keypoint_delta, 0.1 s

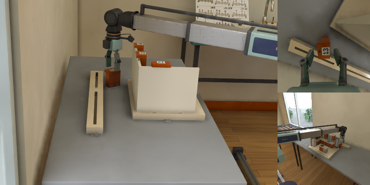R -86 652 1956, 0 100 0, 58 0 -81, 61. Camera 717, 2 37 93, 100 -5 0

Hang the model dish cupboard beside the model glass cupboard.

R500521500500500500500500500
